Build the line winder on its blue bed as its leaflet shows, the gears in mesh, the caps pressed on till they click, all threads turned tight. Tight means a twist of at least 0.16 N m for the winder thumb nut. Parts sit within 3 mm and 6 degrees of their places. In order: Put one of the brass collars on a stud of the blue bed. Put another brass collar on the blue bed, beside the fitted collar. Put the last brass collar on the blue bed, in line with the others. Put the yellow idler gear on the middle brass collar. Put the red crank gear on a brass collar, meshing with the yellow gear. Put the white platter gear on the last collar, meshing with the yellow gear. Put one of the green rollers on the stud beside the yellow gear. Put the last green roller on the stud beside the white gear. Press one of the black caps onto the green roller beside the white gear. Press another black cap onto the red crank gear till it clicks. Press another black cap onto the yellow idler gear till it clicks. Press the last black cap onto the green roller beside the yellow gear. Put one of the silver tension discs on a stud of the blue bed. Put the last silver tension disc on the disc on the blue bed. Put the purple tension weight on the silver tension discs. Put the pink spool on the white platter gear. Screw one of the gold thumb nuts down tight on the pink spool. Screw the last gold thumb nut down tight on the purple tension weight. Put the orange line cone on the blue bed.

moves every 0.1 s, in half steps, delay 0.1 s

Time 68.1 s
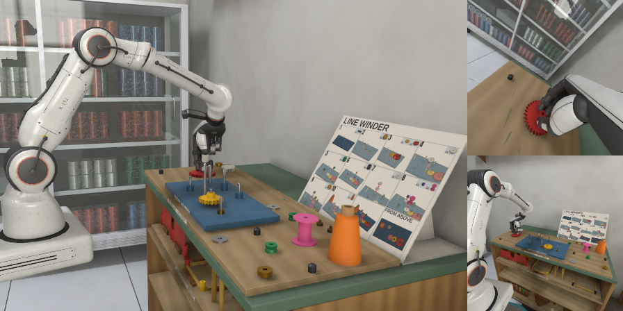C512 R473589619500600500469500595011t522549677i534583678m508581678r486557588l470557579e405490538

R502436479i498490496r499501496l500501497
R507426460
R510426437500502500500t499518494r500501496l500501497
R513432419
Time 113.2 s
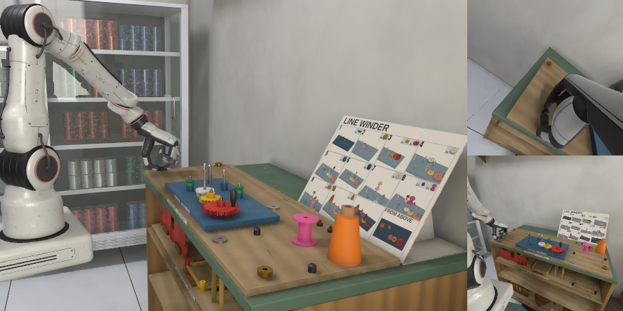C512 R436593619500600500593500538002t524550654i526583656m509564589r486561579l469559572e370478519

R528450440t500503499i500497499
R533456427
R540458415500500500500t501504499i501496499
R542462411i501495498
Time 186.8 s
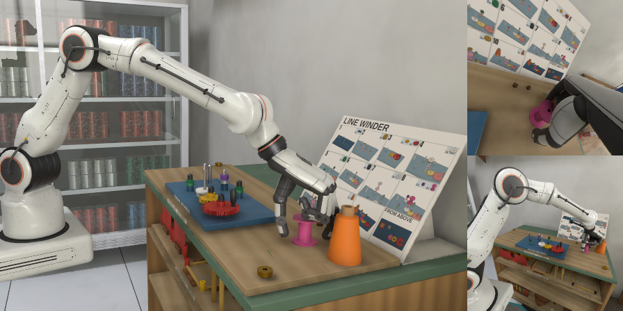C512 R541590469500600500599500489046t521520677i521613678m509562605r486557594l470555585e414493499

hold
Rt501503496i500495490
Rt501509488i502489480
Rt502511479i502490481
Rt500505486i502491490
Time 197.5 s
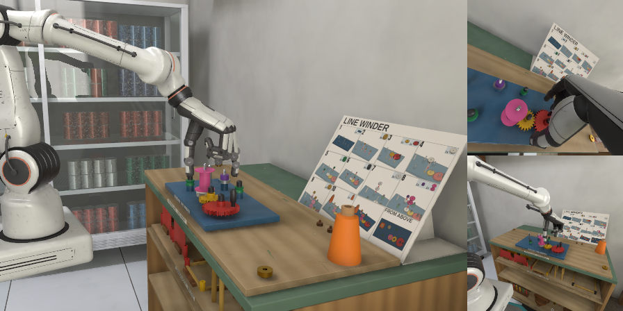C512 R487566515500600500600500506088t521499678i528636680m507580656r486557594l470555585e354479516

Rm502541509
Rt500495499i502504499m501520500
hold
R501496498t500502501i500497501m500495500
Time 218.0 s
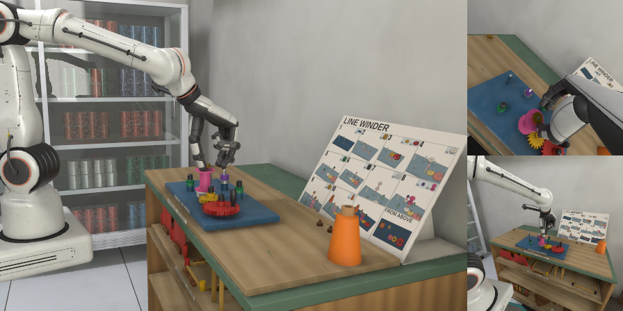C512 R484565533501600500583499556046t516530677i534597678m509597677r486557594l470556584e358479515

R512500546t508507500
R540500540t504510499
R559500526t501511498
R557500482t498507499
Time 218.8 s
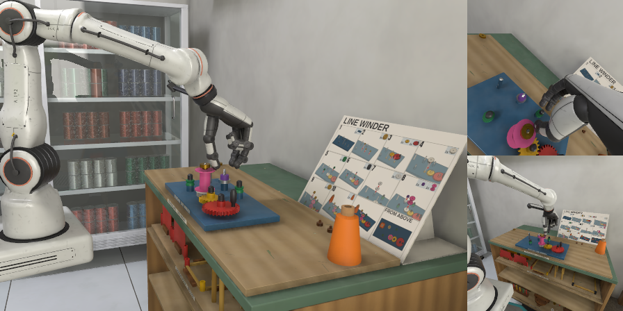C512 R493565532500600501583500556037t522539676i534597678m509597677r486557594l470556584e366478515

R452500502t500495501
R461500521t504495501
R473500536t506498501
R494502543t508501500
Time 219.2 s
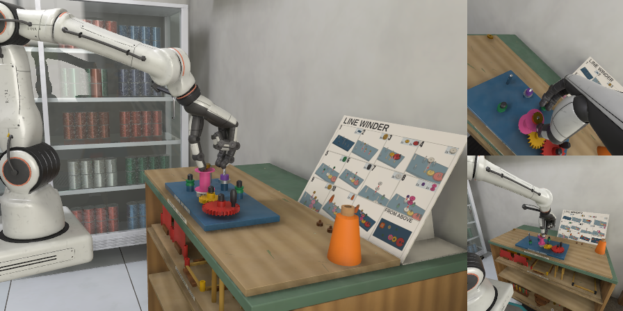C512 R484565533501600500583499556045t516531677i534597678m509597677r486557594l470556584e358479515

R512502546t507506500
R539500542t505510499
R560500528t501512499
R559502483t498509499
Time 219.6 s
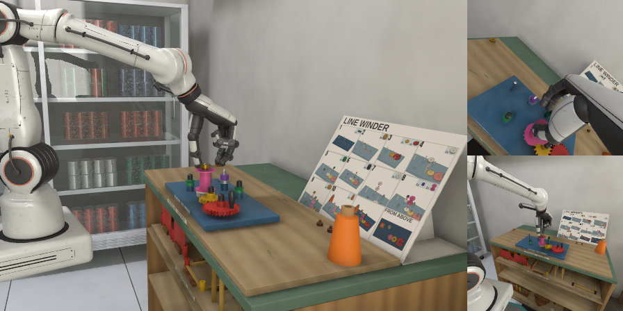C512 R486565540500600500583500555046t526530677i534597678m509597677r486557594l470556584e361478515

R543500442t497504499
R522498451t497500500
R507498481t497498500
R500500500t499497500
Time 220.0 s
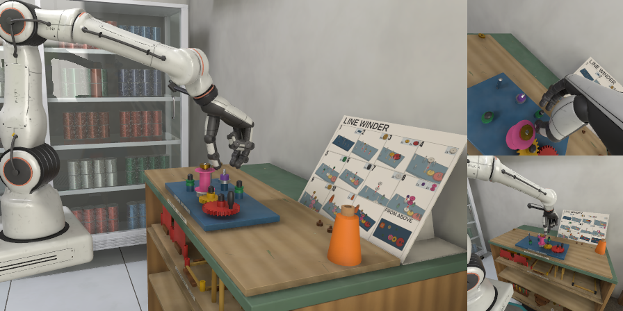C512 R496566533500600500583500556037t523539676i534597678m509597677r486557594l470556584e371478515

Rt499498500
R496500500
R475500492
R455498484
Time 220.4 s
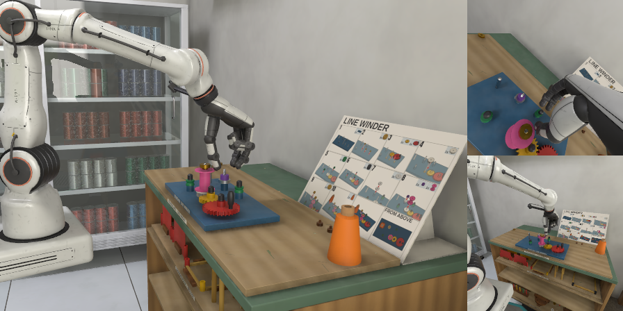C512 R495566533500600500583500556039t521537676i534597678m509597677r486557594l470556584e369478515

R446498489t502497501
R452500502t504496501
R462502519t505496501
R473502535t508499501
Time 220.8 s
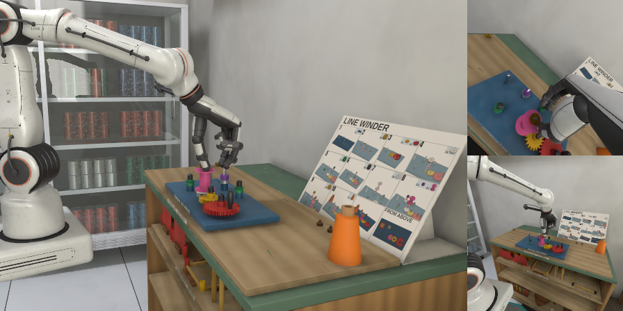C512 R486565531501600500583499556042t515534676i534597678m509597677r486557594l470556584e359479515

R489502543t510502500
R510502545t509507500
R540498540t505511499
R561500524t499514498
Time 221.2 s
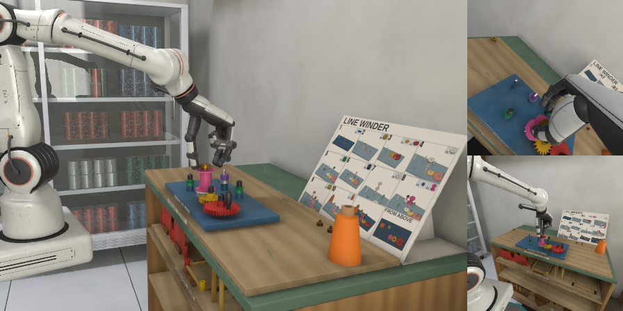C512 R485566540500600500583500555050t529526678i534597678m509597677r486557594l470556584e361478515

R562500480t494512498
R543500440t493505499
R521498448t495498500
R506498481
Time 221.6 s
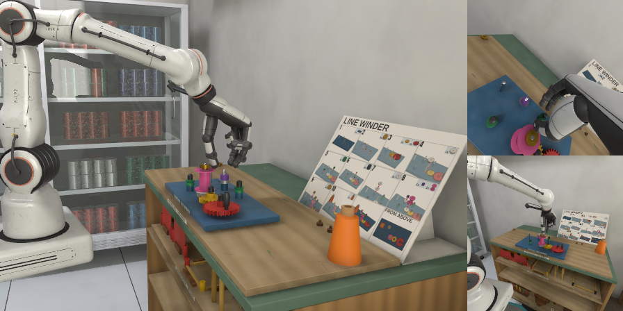C512 R496566534500600500583500555035t524541676i534597678m509597677r486557594l470556584e371478515

Rt498496500
Rt499498500
R496500499
R476500490
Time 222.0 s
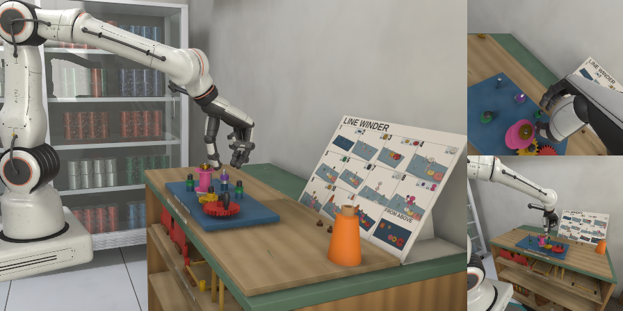C512 R496566533500600500583500555039t521536676i534597678m509597677r486557594l470556584e371478515

R455498484
R446498489t502497501
R451500500
R460500520
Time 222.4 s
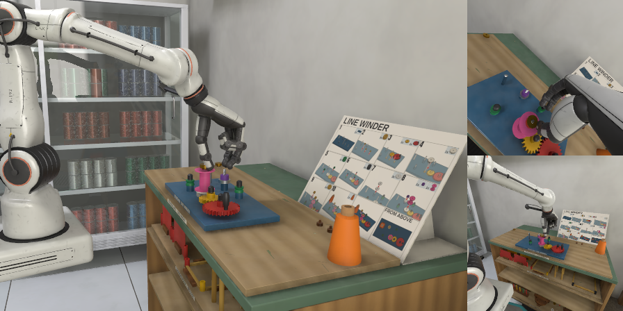C512 R489565531501600500583499556037t517539675i534597678m509597677r486557594l470556584e363478515

R471500536t507498501
R493502545t509502500
R510500545t508506500
R511498537t503510499
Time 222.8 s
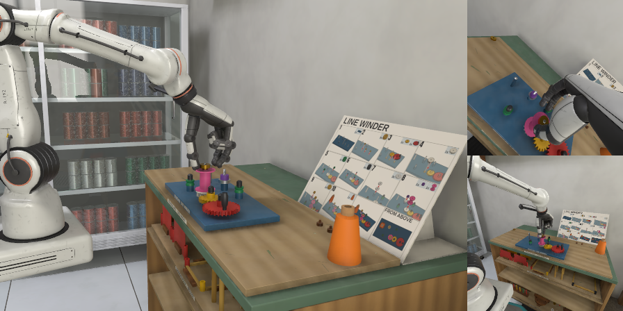C512 R483566536500600500583500556049t522527678i534597678m509597677r486557594l470556584e357479515

R501498524t498512499
R481498494t495509499
R467500465500496500500t496504499
R480498453502480501500t496499499
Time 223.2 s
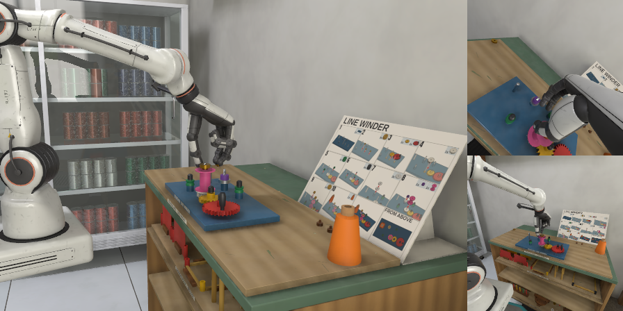C512 R481566540500600500583500556037t525539677i534597678m509597677r486557594l470556584e355479515

R501498453502462501500t497497500
R509498462500450500500
R506500481499444502500
R502500494499456502500t500499500
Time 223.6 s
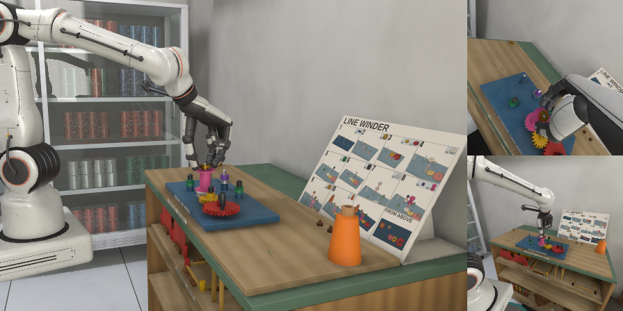C512 R480565531501600500563499577039t521537676i534597678m509597677r486557594l470556584e365478515

R503500499501478503500
hold
hold
hold
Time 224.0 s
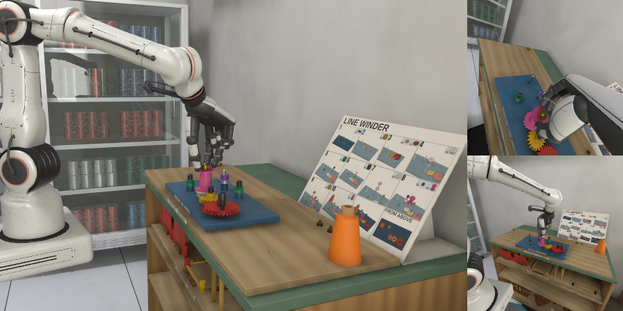C512 R481565531500600500551500586040t521536676i534597678m509597677r486557594l470556584e369478515

Rt500504500i500496500m500496500
hold
Rt500504500i500496500m500496500
Rt500503500i500496500m500496500
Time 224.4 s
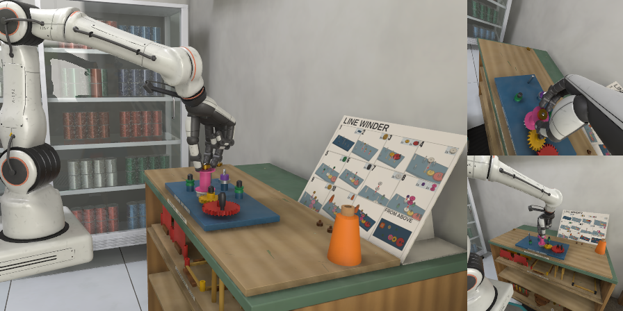C512 R481565531500600500551500586032t521540676i534593678m509593677r486557594l470556584e369478515

Rt500503500i500496500m500496500
Rt500503500i500496500m500496500
Rt500504500i500496500m500496500
Ri500496500m500496500
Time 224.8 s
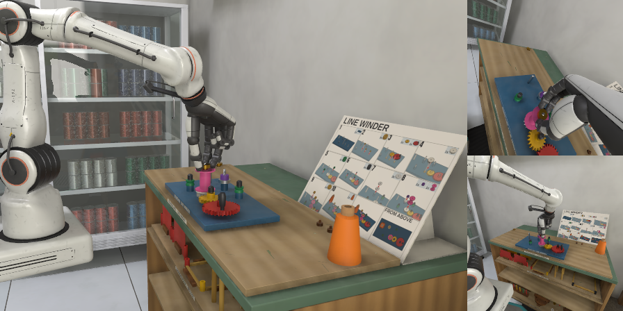C512 R481565531500600500551500586023t522544677i534588678m509588678r486557594l470556584e369478515

Rt500499500i499500500m499500500
Rt501511497i499495498m500495498r500500498l500500499
Rt502523493i498490497m500490496r500500496l500500496
Rt502526491i498487496m500488495r500500496l501501496
R499500502500514500500t501520494i499490497m499490496r500500496l501501496
R499500502500540500500t501520494i499489497m499489496r500500496l501501496
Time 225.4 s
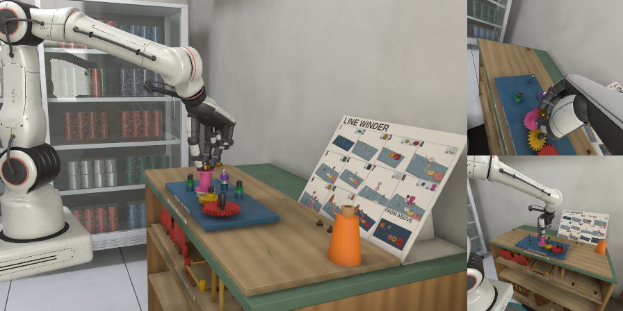C512 R481565531500600500552500585020t522546676i533587678m509587677r486557590l470556580e368478515

R499498502498560499500t502522493r500500496
R499498502498564499500t504527491i497488496m500487495r500501496l500501497
R500500500499554497500t506530489i497487495m499485493r499501496l500501497
R500500500499548497500t508530489m499484493r499501496l500501497
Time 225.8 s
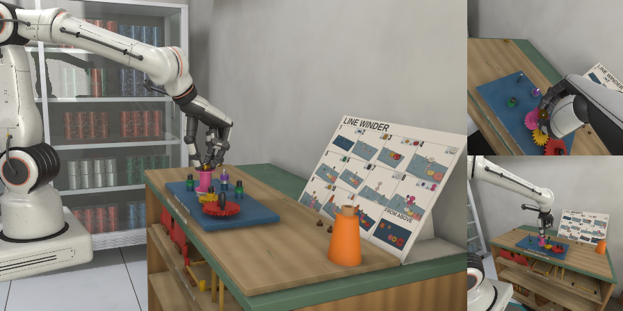C512 R481565531499600500582501557019t518546676i534585677m509588678r486558584l470558576e355479516

R500500500498546499500l500501497
R500500500498546499500t510530490r500502498
R501500498498546499500
R500500500498546499500t512530490r500502498l500501499
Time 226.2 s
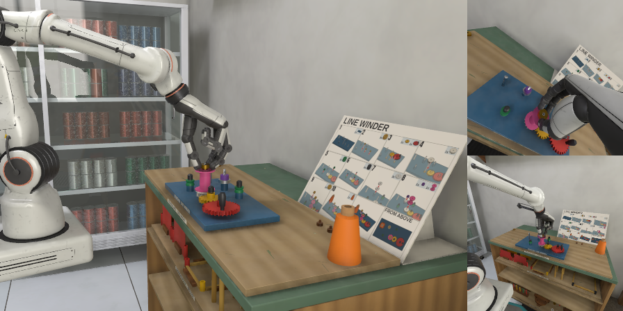C512 R480565531499600501596500527018t515547675i535585677m508587678r486559581l469559573e349480514

R500500500498544499500
R500500500498544499500t514529489i496487495r499502499
R503500499498544499500
R502498501500532500500t516529490i496485495
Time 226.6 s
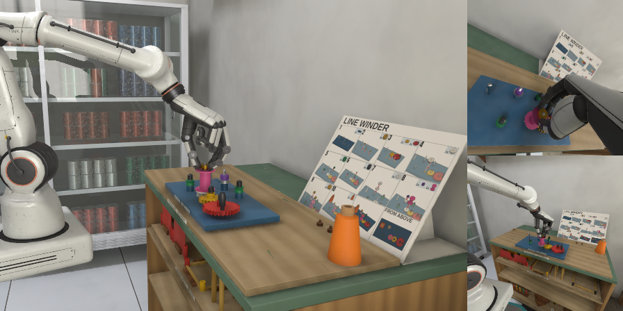C512 R481565531500600500600500494018t515547675i534586677m508586677r486561579l469560572e347481511

R501498503
hold
hold
R499500502499526502500
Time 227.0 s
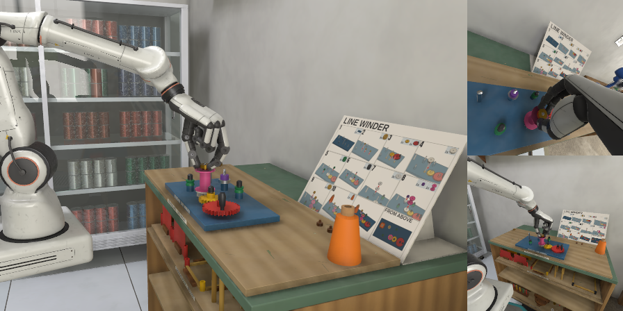C512 R481565531500600500599500485019t519546676i534586678m508586677r485561579l469560572e348480511

R501500503499550502500
R501500503500558500500
R502500501500568500500t514531489i497484494m500487494
R503498503499584502500
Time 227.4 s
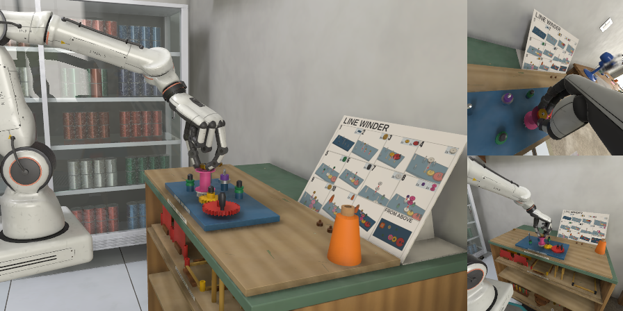C512 R481565531501600501588500453018t518546676i534587678m508585677r485561579l469560572e354479510

R503498503497566501500
R502500501497528501500
Rt502529489i497487495m499484493
hold
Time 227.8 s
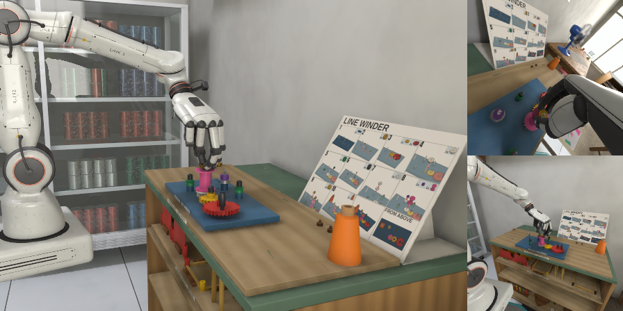C512 R481565532502600500566499424013t534551675i534583677m509587677r485561579l469560572e363478513

Rt495520493i497490497m500485494
Rt496509497i499495498m500493497
Rt500499500i501500500m501500500
Ri501501500m500501500
Rt500499500i500502500m500502500
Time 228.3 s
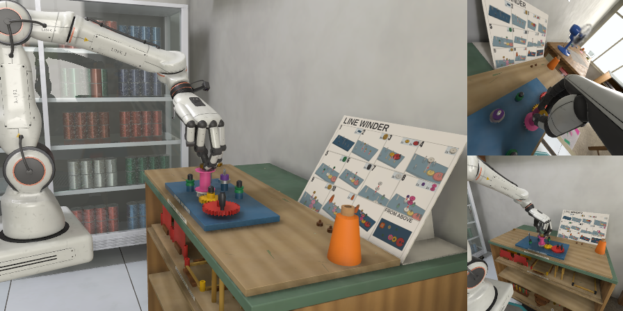C512 R481565532501600500566499424015t536549675i534584677m508588678r485561579l469560572e363478513

Rt499499500i499502500m500502500
Rt499497500i499503500m500504500
R498500499t492490501i500509500m500507500r500497504l501498505
Rt488487501i500511500r500498504l500498504
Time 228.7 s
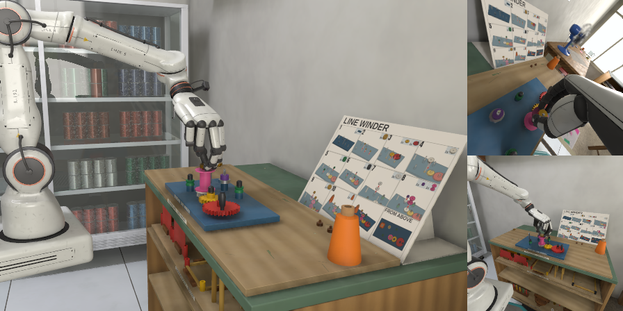C512 R481565531501600500565499424025t533545675i534589677m508593677r485560581l469559573e363478513

Rt489492501i500507501r500497509l501497508
Ri500502501m501501500r500499505l500500505
R498488499l500501504
R500474500t499500500r500500503l501500502
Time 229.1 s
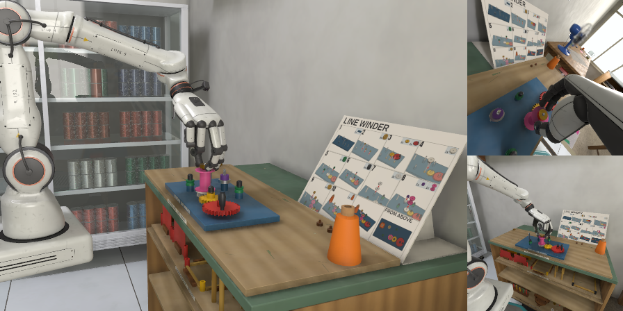C512 R481565531500600500565500424039t523536676i534596678m509596678r485558588l469558581e363478513

R500464515500492500500l501500502
R502464539499480502500r500500503l501499502
R502472565500468500500t499500500r500500503
R504484588502458501500
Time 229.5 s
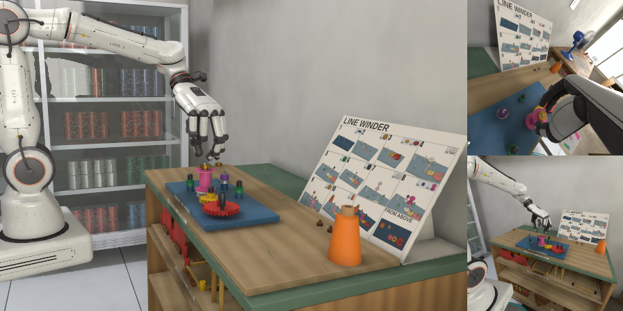C512 R481558539500600499575499434038t522537676i534596678m509596678r486558592l469557583e362478512

R505494601502450501500r500499502l501499501
R504502603502448501500
R504506603503448499500
R505508605504446500500
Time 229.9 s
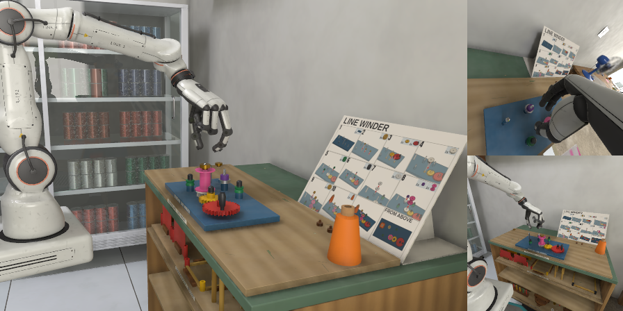C512 R482558562500600498594500467038t521536676i534596678m509596678r486557594l470556584e364478513

R504510603504448500500
R503514605504446500500
R504516603504446500500
R505516601504448500500
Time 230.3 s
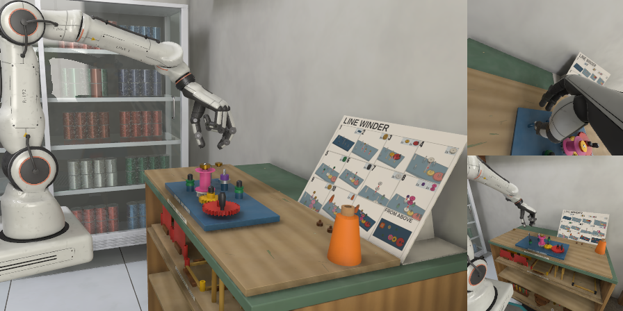C512 R483561584499600498600501506038t521536676i534596678m509596678r486557594l470556584e370478516

R504518603504450500500
R505520601505450498500
R505520601504448500500
R505522601506448500500
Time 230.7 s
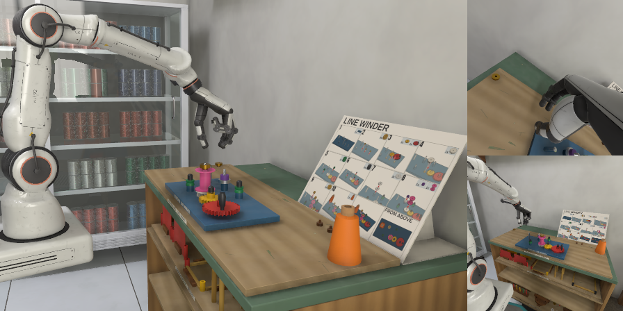C512 R484565607500600497590501543038t521536676i534596678m509596678r486557594l470556584e379479524

R506524599506450500500
R506526599506450500500
R506528599504450500500
R505530597504450500500
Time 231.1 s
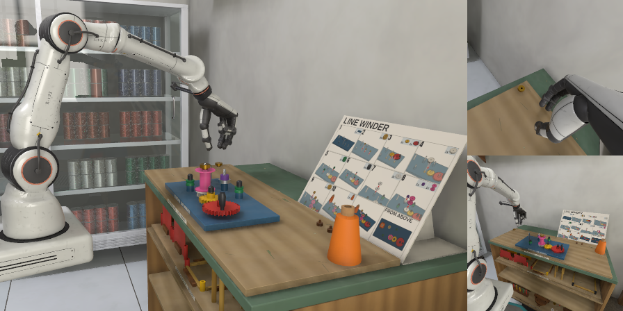C512 R485571629500600497567502574038t521536676i534596678m509596678r486557594l470556584e391484535

R505534597506452500500
R506536588506456500500
R504536577506462500500
R503536562506468500500
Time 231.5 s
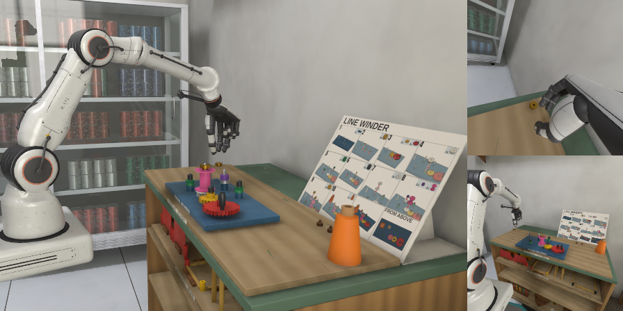C512 R486578648500600498539502592039t521536676i534596678m509596678r486557594l470556584e403493548

R503534542504478500500
R501530524504488501500
R500518511504494501500
hold
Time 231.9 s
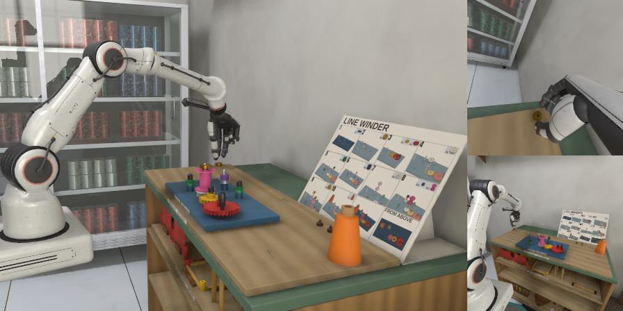C512 R486585655500600499527501596039t521536676i534596678m509596678r486557594l470556584e408498553

hold
hold
hold
hold
hold
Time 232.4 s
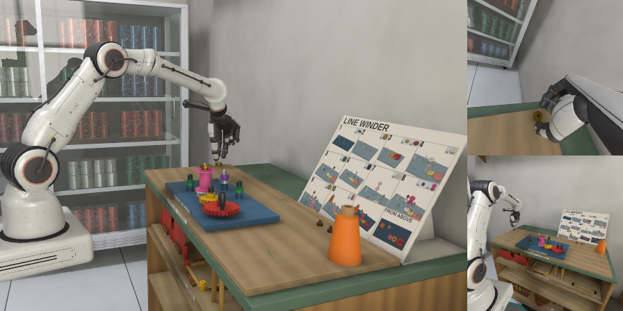C512 R486585655500600500528500596039t521536676i534596678m509596678r486557594l470556584e408498553

R500498496
hold
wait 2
R499506502
R499516504
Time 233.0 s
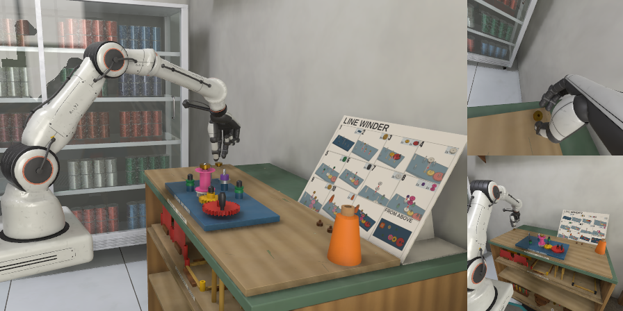C512 R486585655500600500528500596039t521536676i534596678m509596678r486557594l470556584e409498553

R499524504
R498524499
R499522497
R501514498
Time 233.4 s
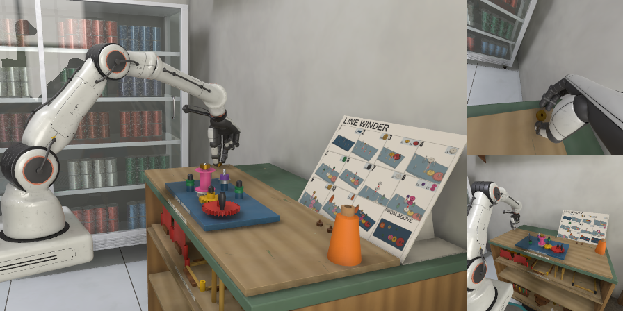C512 R486591656500600500528500596039t521536676i534596678m509596678r486557594l470556584e409499554

R501506498
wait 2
Rt500505500i500495500m500495500
R499500497t500511500i500489500m500489500
Rt500504500i500499500m500499500r500500499
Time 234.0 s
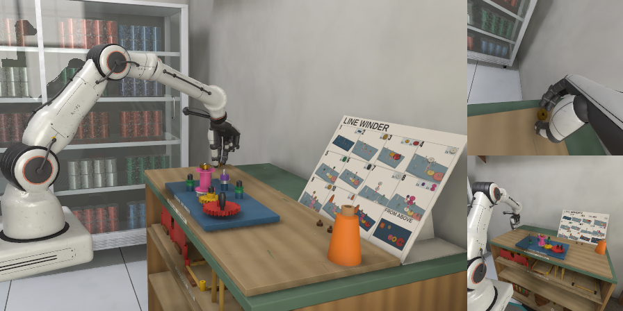C512 R486592656500600500528500596034t521538677i534593678m509593678r486557594l470556584e410499554

Rt500504499i499499499m500501499r500501497l500500497
R500494496t501503498i499499498r500500496l501500496
R500480494t500502499i499498499r500500496
R501462481t500502500i500497500m499498500r500500496l501501496
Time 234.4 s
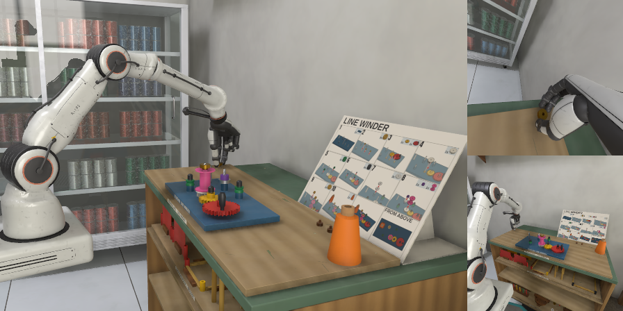C512 R486591656500600500528500596025t522545675i533591677m509592677r486557590l470556581e409499554

R501454464t500502500i500498500r500500496
R502452441t500503500i500498500m500498500r500501496l501501497
R503454422t500498501i500500501m500500501r500500507l500499507
R506456410t499500501i500498501m500497501l500499507
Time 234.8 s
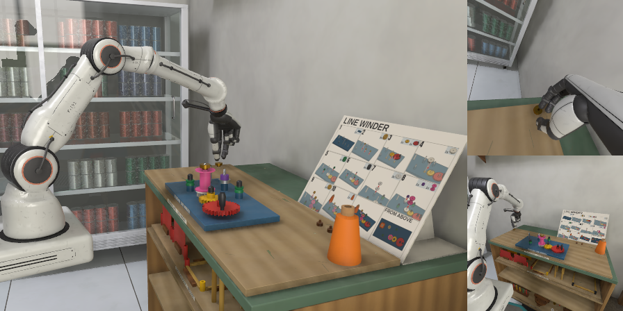C512 R487582646500600500528500596021t522547675i533589677m509590677r486557586l470557577e405493546

R506468425i500497501
R501484464t500501500i500499500m501500500r500500501
R499498493497500501500t501505499i500497499m500498499r500500498l500500499
Rt500499500i500498499m500499500r499500500l500500501
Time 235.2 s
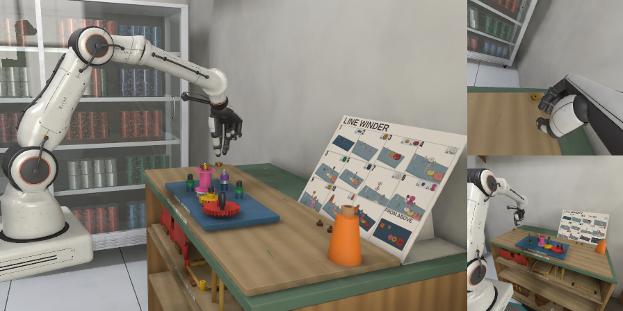C512 R488577635500600501528499596019t521547676i533587678m509588678r486557594l470556584e403489541

Rt500502500i500497500m500498500r500500499l501500500
R499498497500500500500t500504499i500497499m500498499r500501498l501500498
R499492504t500502499i500500499m500500499
R499484513t500494500i500507500m500506500r500501500l501500500
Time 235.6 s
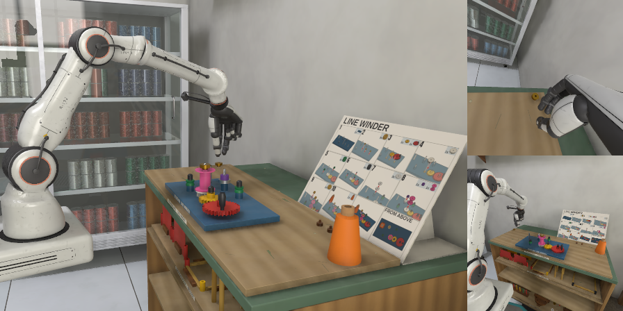C512 R488577635500600500528500596012t522551675i533583677m509585677r486557592l470556583e403490541

R496486531t500487501i500512501m500510501r500500502l500500502
R495498545t500488501i500510501m500509501
R494512558
R494522562
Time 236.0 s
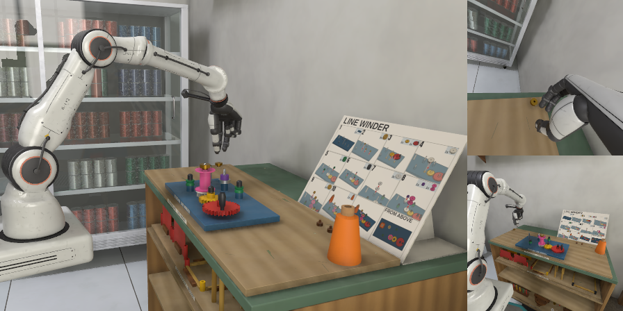C512 R487575642500600500528500596036t521538676i533595678m509596678r486557593l470556584e405493546

R494526558
R495528545
R498526527
R499524514
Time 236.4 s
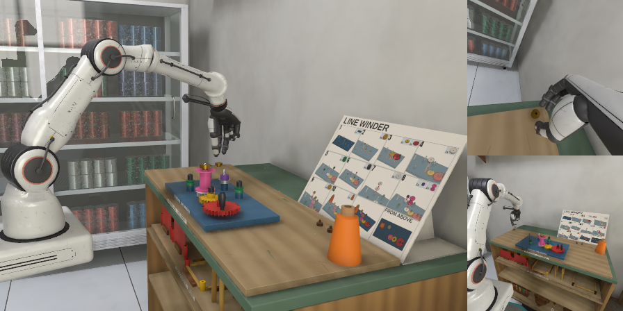C512 R486581653500600499528501596038t521537676i533596678m509596678r486557593l470556584e408497552

R500514504
hold
hold
hold
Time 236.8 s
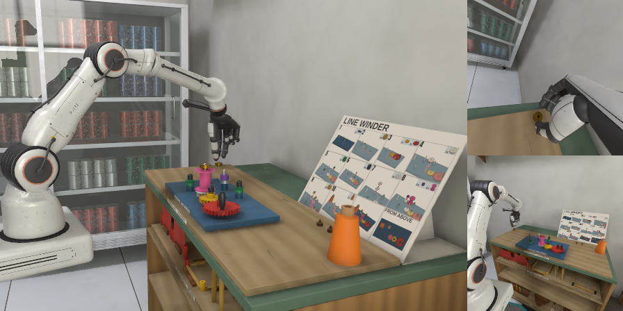C512 R486585656500600500528500596038t521537676i533596678m509597678r486557593l470556584e408498553

hold
R500508500
R500518500
R498526499
